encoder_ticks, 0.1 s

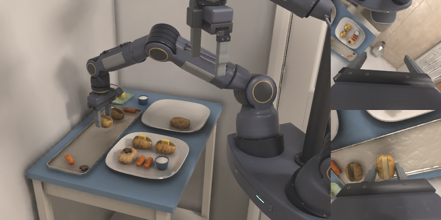R joints 7 57 -60 65 36 64 -6, 500 -529 49, 0 0 -100, 76 65 0, 51. L joints -45 20 -4 59 -15 114 37, 373 60 482, 0 0 -100, 0 100 0, 110. Torso joints 551. Base. Camera 727 761 766, -31 -83 -46, -94 34 1
2126,2699,1368,2793,2460,2775,1976,51,1534,2277,2005,2714,1878,3347,2468,110,551,0,0,2048

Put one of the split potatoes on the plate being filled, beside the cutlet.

2087,2651,1321,2841,2456,2797,2062,50,1534,2277,2005,2716,1878,3346,2468,110,551,0,0,2048
